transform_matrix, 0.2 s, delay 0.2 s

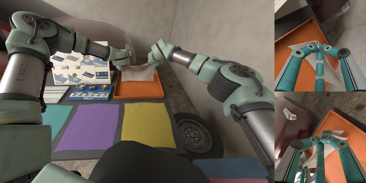R 747 128 167, 73 27 -63, -59 -22 -77, 4, tips 0 -10 147, 8 6 147, -9 6 148. L 696 311 131, 73 26 -63, 59 22 78, 4, tips 0 10 147, 8 -6 147, -8 -6 148. Base. Head 18 42. Camera 106 28 483, 70 23 -67, 31 -95 0
right matrix: 0.344 -0.595 0.727 0.747 -0.939 -0.218 0.266 0.128 0.001 -0.774 -0.633 0.167; gripper: 0.004; thumb: 0.000 -0.010 0.147; index: 0.008 0.006 0.147; middle: -0.009 0.006 0.148
left matrix: -0.340 0.590 0.732 0.696 0.940 0.215 0.263 0.311 -0.002 0.778 -0.628 0.131; gripper: 0.004; thumb: 0.000 0.010 0.147; index: 0.008 -0.006 0.147; middle: -0.008 -0.006 0.148
base: 0.000 0.000 0.000
head: 0.314 0.732

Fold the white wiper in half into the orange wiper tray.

right matrix: 0.343 -0.528 0.777 0.768 -0.939 -0.197 0.281 0.136 0.004 -0.826 -0.564 0.171; gripper: 0.000; thumb: 0.000 -0.007 0.145; index: 0.007 0.004 0.147; middle: -0.007 0.004 0.147
left matrix: -0.340 0.527 0.779 0.718 0.940 0.194 0.279 0.319 -0.004 0.828 -0.561 0.135; gripper: 0.000; thumb: 0.000 0.006 0.146; index: 0.007 -0.004 0.147; middle: -0.007 -0.004 0.147
base: 0.000 0.000 -0.001
